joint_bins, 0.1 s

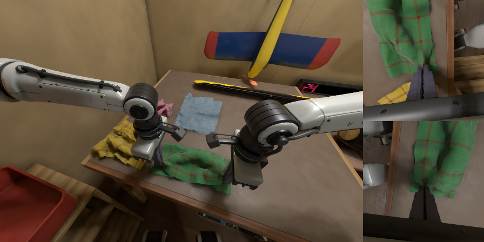R joints 106 44 -107 136 -86 78 14, 299 -150 822, 0 0 -100, 97 -25 0, 3. L joints 105 29 -106 119 98 -76 -18, 357 82 821, 0 0 -100, -97 26 0, 3. Torso joints 258. Base. Head 0 45. Camera 151 0 1229, 71 0 -71, 0 -100 0

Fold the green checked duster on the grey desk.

125 127 126 130 124 127 131 0 126 128 126 130 125 130 130 11 128 128 128 128 128 128
